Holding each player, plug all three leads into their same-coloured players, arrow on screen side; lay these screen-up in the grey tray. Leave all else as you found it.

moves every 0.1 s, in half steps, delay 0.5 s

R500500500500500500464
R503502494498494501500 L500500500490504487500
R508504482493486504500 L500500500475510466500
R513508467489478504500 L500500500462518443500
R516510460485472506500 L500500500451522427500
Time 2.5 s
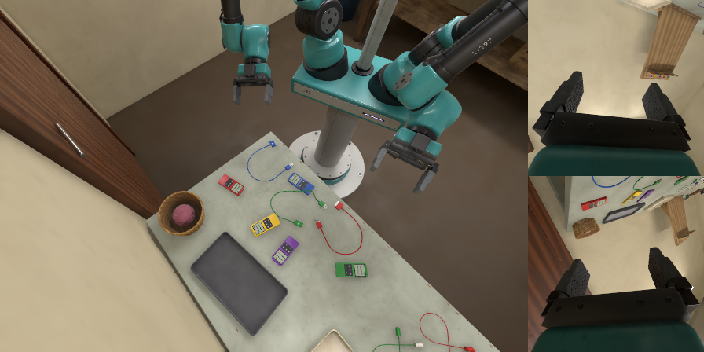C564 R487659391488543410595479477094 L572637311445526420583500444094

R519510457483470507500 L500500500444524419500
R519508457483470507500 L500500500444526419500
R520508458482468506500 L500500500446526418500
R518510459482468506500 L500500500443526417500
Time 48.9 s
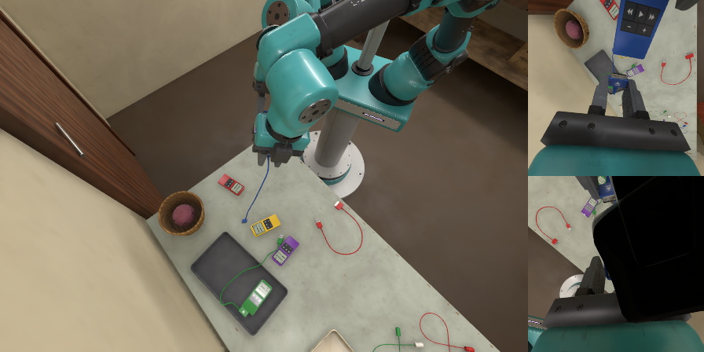C564 R500622346480579442403475499039 L500621319474597500597526501025

L498502501494498501500
L499504503487498501500
L501504506481496499500
L501502506479496500500
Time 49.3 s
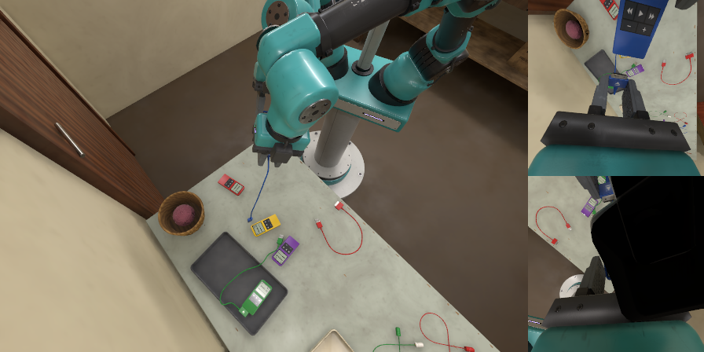C564 R500622346480579442403475499039 L500621319474597500597526501025

L500502504484498500500
L499502503491498501500
hold
hold
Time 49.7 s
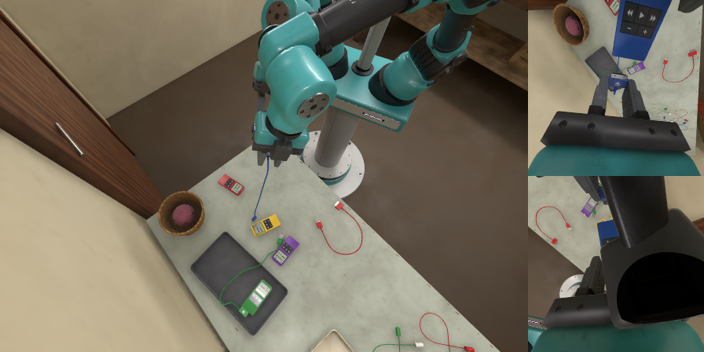C564 R500622346480579442403475499039 L499622319474596493597526501025

hold
hold
hold
hold
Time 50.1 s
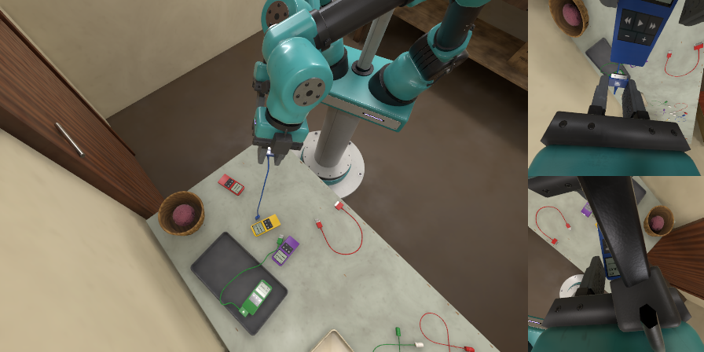C564 R500622346480579442403475499039 L500622320474595483597526500025

hold
hold
L500506507503502498500
L498510513506502499500
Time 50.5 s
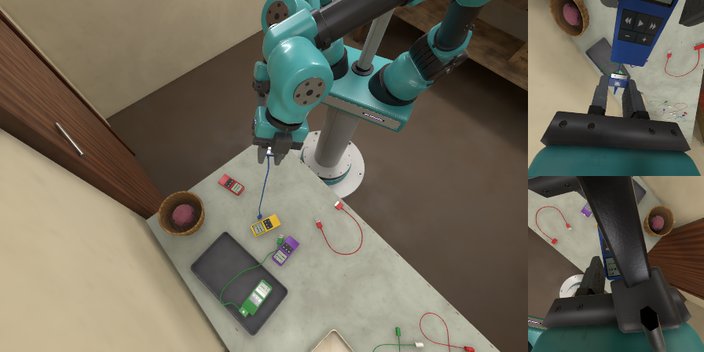C564 R500622346480579442403475499039 L500622320474595483597526500025

L497510511
L499506505503500501500
L499502505
L500500507
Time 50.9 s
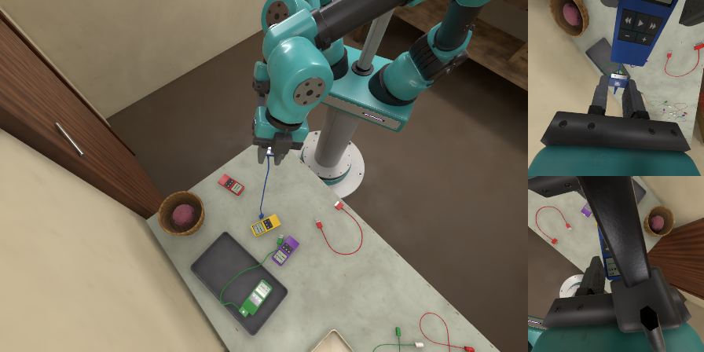C564 R500622346480579442403475499039 L500622320474595484597526500025

L501500509
L501500509
L501500509500502496500
L499498510501502495500
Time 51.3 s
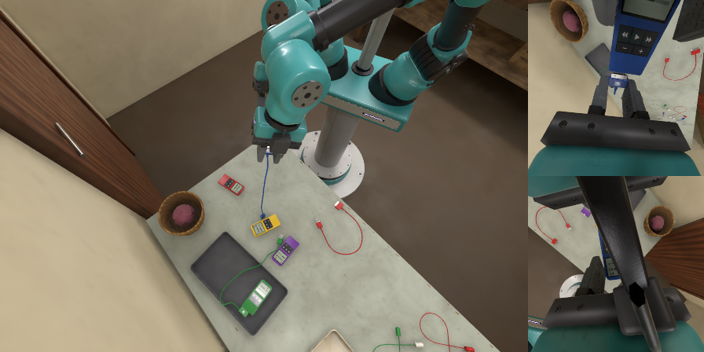C564 R500622346480579442403475499039 L499624322475596487597526500025

L499498510504500502500
L500498512503500510500
L500500512503500505500
L498500513505502497500
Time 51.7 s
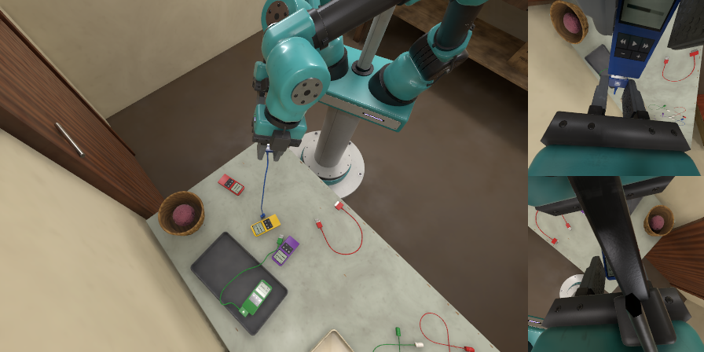C564 R500622346480579442403475499039 L499624324475596486597525500025

hold
hold
hold
hold
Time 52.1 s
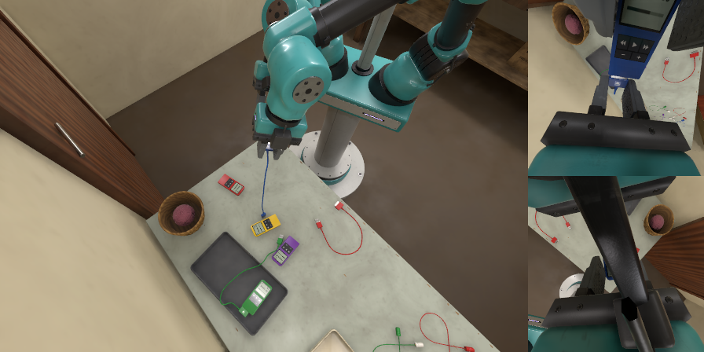C564 R500622347480579443403474499039 L499624325473595487596527500025

L501500513
L499500519
hold
hold
